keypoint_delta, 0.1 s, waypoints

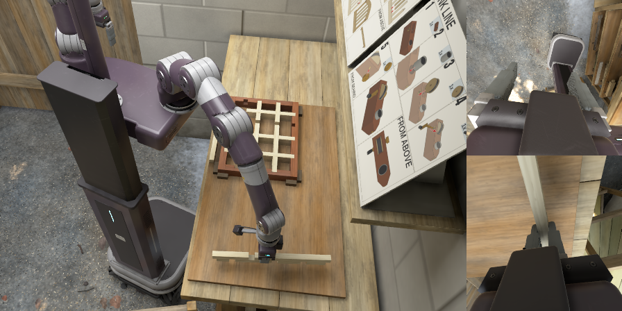R 121 1218 572, 1 100 0, -3 0 -100, 17. L -495 1001 1378, 0 100 1, 90 1 -44, 94. Base. Camera 1302, 2 78 62, 100 -2 0

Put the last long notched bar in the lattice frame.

R538475618505500481493500518 L499500500501500500501501500
